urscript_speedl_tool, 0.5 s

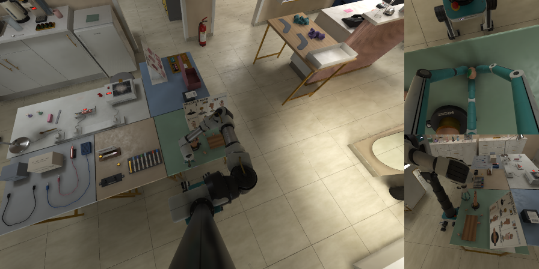R -110 1219 270, 0 100 -1, -93 0 37, 19, tips 0 -14 200, 13 8 199, -15 9 199. Base. Camera 1235, 0 92 40, 100 0 0

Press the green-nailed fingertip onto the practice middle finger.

speedl(in_tool([0.000, 0.000, 0.000, 0.00, 0.00, 0.00]), a=5)
rq_move(255)
set_thumb([0.000, 0.019, -0.005])
set_index([-0.019, -0.013, -0.006])
set_middle([0.018, -0.011, -0.005])
set_base([0.000, 0.000, 0.000])
